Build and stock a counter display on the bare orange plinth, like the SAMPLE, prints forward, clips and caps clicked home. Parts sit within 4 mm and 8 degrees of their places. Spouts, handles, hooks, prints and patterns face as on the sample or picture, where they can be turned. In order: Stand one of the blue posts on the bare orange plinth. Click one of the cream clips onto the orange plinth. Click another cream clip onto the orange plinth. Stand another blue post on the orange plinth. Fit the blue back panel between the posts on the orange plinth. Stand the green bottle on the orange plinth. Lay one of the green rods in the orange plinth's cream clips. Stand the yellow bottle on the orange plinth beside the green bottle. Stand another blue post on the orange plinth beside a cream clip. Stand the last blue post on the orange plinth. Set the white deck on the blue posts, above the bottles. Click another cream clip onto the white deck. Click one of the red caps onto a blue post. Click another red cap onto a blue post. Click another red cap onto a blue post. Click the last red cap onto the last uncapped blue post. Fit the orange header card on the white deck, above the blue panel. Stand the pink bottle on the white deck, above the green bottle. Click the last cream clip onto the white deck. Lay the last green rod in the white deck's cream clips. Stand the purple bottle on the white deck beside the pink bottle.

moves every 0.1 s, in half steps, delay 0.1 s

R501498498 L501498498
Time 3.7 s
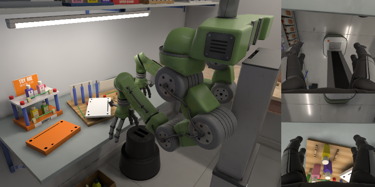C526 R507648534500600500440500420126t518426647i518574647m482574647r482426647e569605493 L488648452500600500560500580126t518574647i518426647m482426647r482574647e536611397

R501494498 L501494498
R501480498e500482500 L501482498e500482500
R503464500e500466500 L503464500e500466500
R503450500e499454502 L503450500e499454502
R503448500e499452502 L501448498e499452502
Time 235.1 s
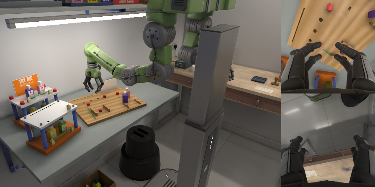C526 R664638622500600500440500580126t518426647i518574647m482574647r482426647e607595573 L436640549499600501594502465035t518525647i518474646m482475646r482525646e495597504

L533552585
L526550565501502498500
L515544536501502498500
L505536514
L500522500
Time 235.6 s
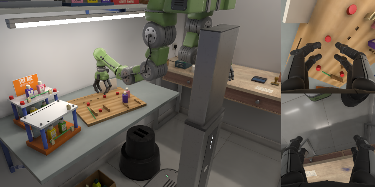C526 R664639622500600500440500580126t518426647i518574647m482574647r482426647e607595573 L443653568500600499593499464035t518525647i518474646m482475646r482525646e495601512

hold
hold
hold
hold
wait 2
L498498496
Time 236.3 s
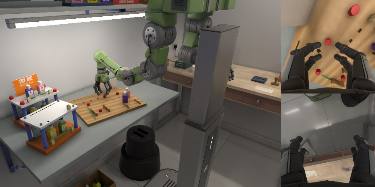C526 R664638622500600500440500580126t518426647i518574647m482574647r482426647e607595573 L442655568500600500593500464035t518525647i518474646m482475646r482525646e495601512

hold
hold
hold
L502512497t500499500i500501500m500501500r500499500
L502524497t500494498i500508498m500508498r500492498
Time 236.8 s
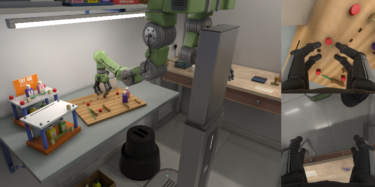C526 R664638622500600500440500580126t518426647i518574647m482574647r482426647e607595573 L442656567500600500593500464035t518525647i518474646m482475646r482525646e495601512

L502528497500502500500t500498500i500502500m500501500r500498500
L501524498t500496499i500505499m500505499r500494499
L501516498t500491498i500512497m500512497r500488497
Lt500501501i500499501m500499501r500502501
hold
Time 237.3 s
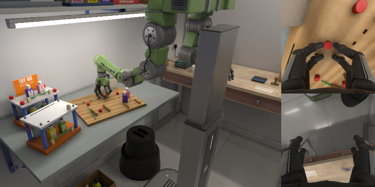C526 R664638622500600500440500580126t518426647i518574647m482574647r482426647e607595573 L443661568500600500593500463018t518518645i518483645m482485644r482515644e495603512

Lt500506502i500493502r500508502
Lt500498501i500501501m500501501r500498501
Lt500495500i500504500m500504500
Lt500494500i500505500m500505500r500495500
Lt500494500i500505500m500505500r500494500
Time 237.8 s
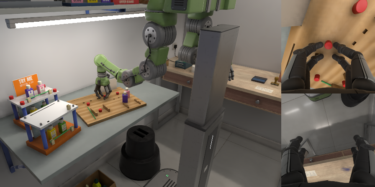C526 R664638622500600500440500580126t518426647i518574647m482574647r482426647e607595573 L443661568500600500593500463020t518518647i518481647m482482646r482518647e495603512

Lt500494500i500505500m500505500r500494500
Lt500499500i500501500m500505500
Lt500493497i500510496m500508497r500492496
Lt500487494i500520492m500516493r500484492
Lt500485493i500521490m500516491r500484491
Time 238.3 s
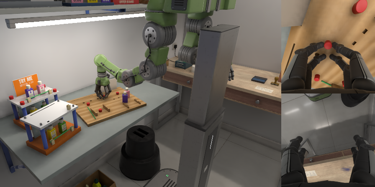C526 R664638622500600500440500580126t518426647i518574647m482574647r482426647e607595573 L443661568500600500593500463015t518515647i518483646m482492644r482507644e495603511

Lt500485493i500522491m500513494r500488494
Lt500485494i500521491m500510495
Li500522491m500511495r500489495
Lt500484494m500512495r500488495
L500496497
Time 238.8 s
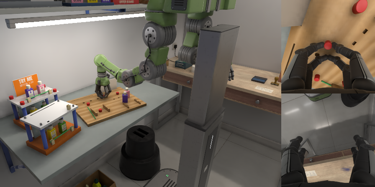C526 R664638622500600500440500580126t518426647i518574647m482574647r482426647e607595573 L442661568500600500593500463014t518514647i518484646m482494643r482505643e495603512

L498482493
L495464486500498500500t500486494i500520492m500509496r500491496
L485452466500494500500t500488495i500518493m500507497r500493497
L474448442500492500500t500489496i500516494m500506498r500495498
L459444416500488500500t500490496i500515495m500505498r500496498
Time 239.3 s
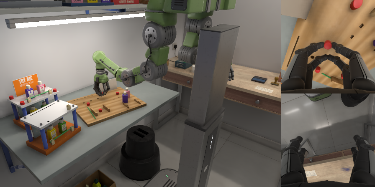C526 R664639622500600500440500580126t518426647i518574647m482574647r482426647e607595573 L439652561500600500594500466015t518514647i518483647m482493644r482505643e495601508

L449444396498486499500t500491496i500514495m500504498
L446446386498484499500i500513495m500503498r500497498
Re500502500 L446448386498484499500t500492497r500498499e483470459
L446448386498484499500
Re498492499 L444448385498484499500t500490496i500515494m500505498r500496498e486482479
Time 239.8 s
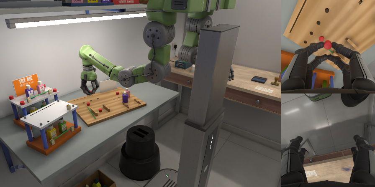C526 R664638621500600500440500580126t518426647i518574647m482574647r482426647e607595573 L425637533500600501598500480015t518515647i518483647m482493644r482506643e491595498

L444450385500482500500i500516494r500495498
L443452386500482500500
L441454382497482500500i500515495
L441456382497482500500
L441460385500482500500
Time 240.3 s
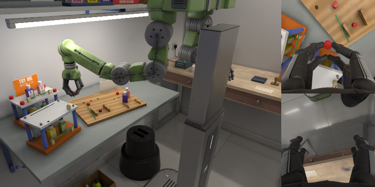C526 R664638621500600500440500580126t518426647i518574647m482574647r482426647e607594573 L410625503500600501600500496015t518515647i518483647m482493644r482506643e481588488

L440466384500482500500
L438472383497482500500
L436476383497482500500
L434482385499480502500
L433486384499480502500
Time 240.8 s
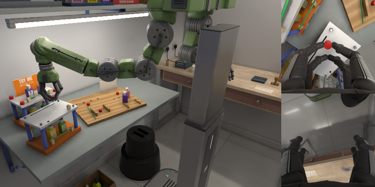C526 R664638621500600500440500580126t518426647i518574647m482574647r482426647e607594573 L393618472501600500599499514015t518515647i518483647m482493644r482506643e465579476

L433494386499482502500
L437498392498482503500
L448506410499484504500
L460510434499490504500i500514495m500504499r500497499
L476520462499494502500
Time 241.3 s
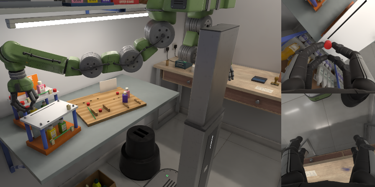C526 R664638621500600500440500580126t518426647i518574647m482574647r482426647e607594573 L377619446501600501596499528015t518515647i518483647m482493644r482506643e451568463

L491524486
L498518499
L500504503499500504500t500491496i500513495m500503498
hold
Lt500492497r500497499
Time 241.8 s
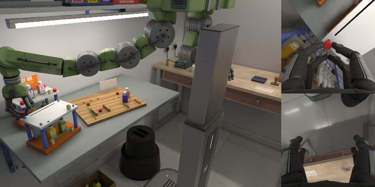C526 R664638621500600500440500580126t518426647i518574647m482574647r482426647e607594573 L376622444500600500596500529015t518515647i518483647m482493644r482506644e450568462

Lt500491497i500514495
Lt500490496i500516494m500505498r500495498
L504498501t500489496
L505498504
Li500515494
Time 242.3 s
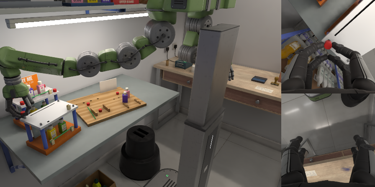C526 R664638621500600500440500580126t518426647i518574647m482574647r482426647e607594573 L376622444500600500596500529015t518515647i518484647m482493644r482506644e451569462

L504498501
hold
Lt500490496i500514494m500504498r500496498
L503502500498500499500
L504506501
L504510501497500498500
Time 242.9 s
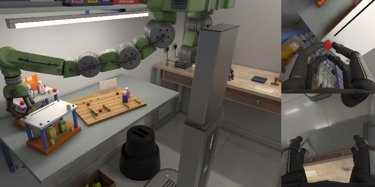C526 R664638621500600500440500580126t518426647i518574647m482574647r482426647e607594573 L376623444501600499596500529015t518515647i518484647m482493644r482506643e451569462

L506514499
L503514500
L503512500i500515495m500505498r500495498
L504508498
hold
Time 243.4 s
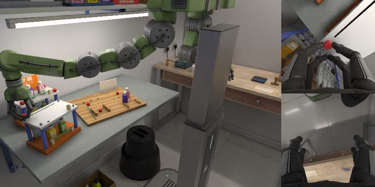C526 R664638621500600500440500580126t518426647i518574647m482574647r482426647e607594573 L376627444502600498596499529015t518515647i518484647m482493644r482506643e451570462

hold
hold
L503502500t500495498i500508497m500503499r500498499
Lt500501500i500501500m500501500r500499500
L503502500i500499500m500499500r500501500
Lt500502500i500498500m500498500r500502500
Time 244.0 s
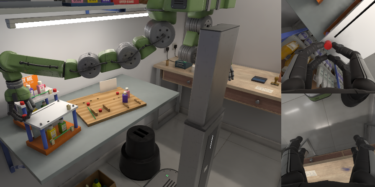C526 R664638621500600500440500580126t518426647i518574647m482574647r482426647e607594573 L376627444501600498596499529017t519516647i518483647m482493644r482506644e451570462

Lt500502500i500498500m500497500r500503500
Lt500503500i500497500m500497500r500503500
L503492500t500506500i500492500m500490501r500511501
L503484500i500491500m500490502r500512502
L503474500i500495500m500491502r500511502
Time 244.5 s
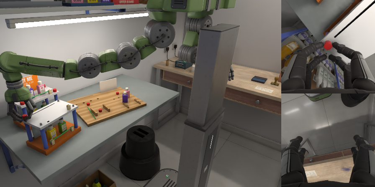C526 R664638621500600500440500580126t518426647i518574647m482574647r482426647e607594573 L377627444501600498596499529027t519521647i518478647m482486645r482513644e451570462

L501470498i500501500m500494502
L501478498r500504501
Li500503500
hold
Lm500499500
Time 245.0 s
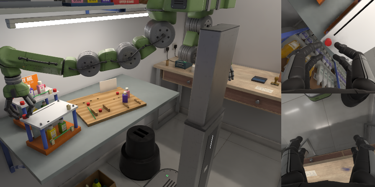C526 R664638621500600500440500580126t518426647i518574647m482574647r482426647e607594573 L376622444502600498596499529029t519523647i518477647m482478647r482522646e450568462

Lt500496500i500503500m500503500r500498501
Lt500494500i500505500m500506500r500496501
L503500500t500494500i500505500r500495500
Lt500494500i500505500m500506500r500494500
L503500500t500494500i500505500m500506500r500494500
L503500500t500494500i500505500m500506500r500494500
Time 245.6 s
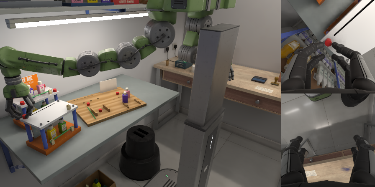C526 R664638621500600500440500580126t518426647i518574647m482574647r482426647e607594573 L376623444502600498596499529015t519514647i518484647m482486647r482516647e450568462

Li500505500r500494500
L503500500i500505500
L503502500t500496498i500505498m500505498r500494498
L503502500t500499500i500502500m500501500r500499500
L503504500i500502500
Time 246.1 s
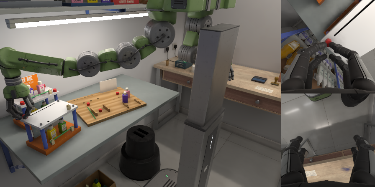C526 R664638621500600500440500580126t518426647i518574647m482574647r482426647e607594573 L376624444501600498596499529005t519509646i518489646m482492646r482509646e450569462

L506508499
L509516502i500502500
L510522503500500497500
L510528503501500496500t500501500i500503500
L507530500
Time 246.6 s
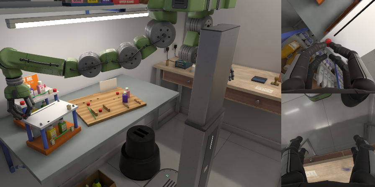C526 R664639621500600500440500580126t518426647i518574647m482574647r482426647e607594573 L377624444500600499596500529004t518509647i518489646m482491647r482510647e451570462

hold
hold
L507532500499500494500i500503501
L510536500
L512540501499500492500
L512542501t500499500
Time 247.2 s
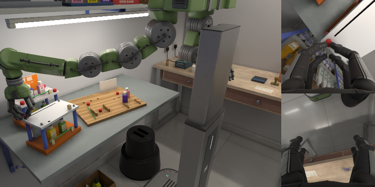C526 R665639622500600500440500580126t518426647i518574647m482574647r482426647e607594573 L377624444501600499596500529005t518511646i518490646m482491647r482510647e450569462

hold
L507542500
hold
hold
L507546500t500498501i500502502
L510550500499502492500t500497501
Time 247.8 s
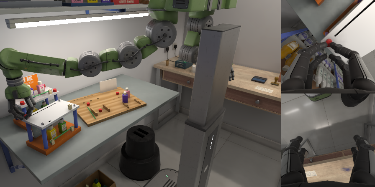C526 R665639622500600500440500580126t518426647i518574647m482574647r482426647e607594573 L378624445501600500596499529005t518511646i518490646m482491647r482510647e450569462

L512552501
L512556501
hold
Lt500499500i500504501
L509556502497500490500
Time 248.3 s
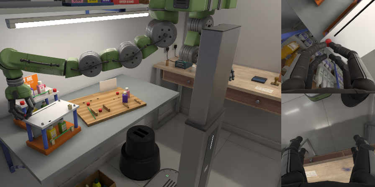C526 R665639622500600500440500580126t518426647i518574647m482574647r482426647e607594573 L378624445500600500596499529004t518509647i518489647m482491647r482510647e450569462

hold
L509552502t500501500i500502501m500497500r500502500
L500528500496500495500t500506500i500497502m500493500r500506500
L494502498496500499500t500508500i500496502
L494490498t500508500i500495502
L497482500i500493502m500498500
L503482500t500501500i500497499
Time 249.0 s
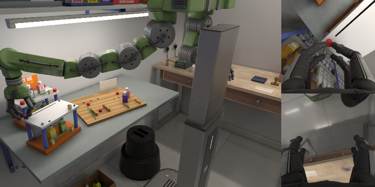C526 R663638621500600500440500580126t518426647i518574647m482574647r482426647e607594573 L376623444501600499596499529015t518517646i518486648m482484647r482515647e450569462

L507490500t500498500
hold
hold
L504488505500502500500t500503500i500497500m500497500r500503500
L508476513500506500500t500509500i500491500m500492500r500509500
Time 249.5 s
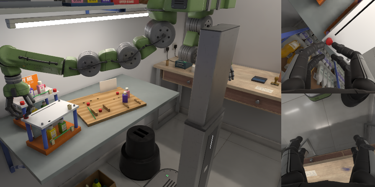C526 R664638621500600500440500580126t518426647i518574647m482574647r482426647e607594573 L377621444501600499596499529016t518516646i518484647m482484647r482516647e450568462

L519474532500514503500t500509500m500491500r500509500
L532480554500522503500
L546492582499534502500
L554500604499542502500
L560510613502546501500
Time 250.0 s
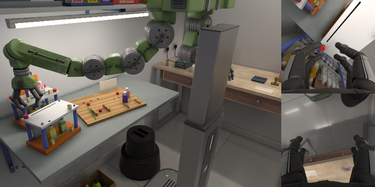C526 R664638621500600500440500580126t518426647i518574647m482574647r482426647e607594573 L383617458498600498600502509034t518525646i518475647m482475647r482525647e459578472

L560514616502546501500
L560514616500546500500
L557514616500546500500
L557516616501544498500
L560518616501544498500
